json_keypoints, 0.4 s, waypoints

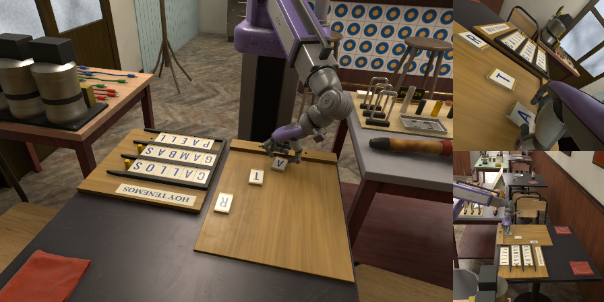R 494 134 27, 0 0 -100, -12 -99 0, 22, tips 16 19 106, 16 76 106, 6 36 87, -9 32 79, -18 32 70. Base. Camera 1223 161 545, -80 -21 -57, -28 96 3
{"arm": {"points": [494.4, 134.1, 146.9, 496.8, 154.9, 26.9, 491.7, 113.6, 26.8], "thumb": [16.2, 19.5, 105.9], "index": [16.4, 76.1, 105.5], "middle": [6.1, 36.1, 86.5], "ring": [-8.6, 31.6, 78.5], "little": [-18.4, 32.4, 70.4]}, "base": [0.0, 0.0, 0.000]}

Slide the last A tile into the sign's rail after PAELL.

{"arm": {"points": [493.4, 133.4, 122.2, 495.8, 154.1, 2.2, 490.8, 113.0, 2.2], "thumb": [16.0, 19.3, 105.9], "index": [16.0, 76.0, 105.5], "middle": [5.8, 36.3, 86.4], "ring": [-8.6, 31.5, 78.2], "little": [-18.2, 32.7, 70.9]}, "base": [0.0, -0.2, 0.000]}
